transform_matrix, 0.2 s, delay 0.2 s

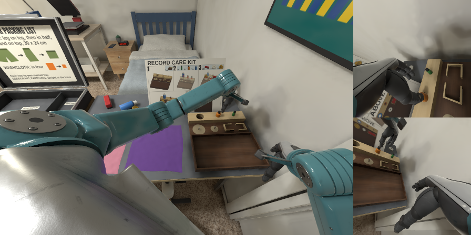R 459 -79 148, 0 0 -100, 100 0 0, 96, tips 15 -12 123, 21 106 124, 4 106 125. L 663 165 105, 0 2 -100, -100 -8 -1, 53, tips 15 -13 124, 21 -81 125, 4 -82 126. Base. Head 40 49. Camera 136 50 560, 51 43 -75, 64 -76 0
right matrix: -0.001 1.000 0.005 0.459 1.000 0.001 0.002 -0.079 0.002 0.005 -1.000 0.148; gripper: 0.096; thumb: 0.015 -0.012 0.123; index: 0.021 0.106 0.124; middle: 0.004 0.106 0.125
left matrix: 0.079 -0.997 0.004 0.663 -0.997 -0.079 0.019 0.165 -0.019 -0.006 -1.000 0.105; gripper: 0.053; thumb: 0.015 -0.013 0.124; index: 0.021 -0.081 0.125; middle: 0.004 -0.082 0.126
base: 0.000 0.000 0.000
head: 0.700 0.848

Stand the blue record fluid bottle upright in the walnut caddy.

right matrix: -0.001 1.000 0.005 0.459 1.000 0.001 0.001 -0.079 0.001 0.005 -1.000 0.148
left matrix: 0.312 -0.949 -0.037 0.586 -0.948 -0.314 0.044 0.256 -0.053 0.022 -0.998 0.098; gripper: 0.054
head: 0.698 0.846
